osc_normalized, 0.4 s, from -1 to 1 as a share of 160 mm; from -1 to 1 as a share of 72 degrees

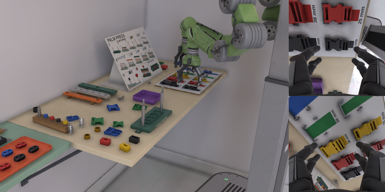R 499 -133 66, 0 1 -100, -94 33 0, 100, tips 18 -58 147, 18 58 147, -18 57 147, -18 -57 147. L 363 28 55, -1 5 -100, -98 -19 0, 87, tips 18 52 147, 18 -52 147, -18 -51 147, -18 51 147. Base. Camera -516 1560 657, 57 -74 -37, -78 -62 4

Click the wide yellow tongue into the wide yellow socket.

[0.110, 0.033, -0.073, -0.008, -0.001, 0.351, -0.58, 0.000, 0.000, 0.000, 0.000, 0.000, 0.000, 0.000, 0.000, 0.000, 0.000, 0.000, 0.000, 0.000, 0.000, 0.000, 0.000, 0.000, 0.000, -0.39, 0.000, 0.000, 0.000, 0.000, 0.000, 0.000, 0.000, 0.000, 0.000, 0.000, 0.000, 0.000, 0.000, 0.000, 0.000]
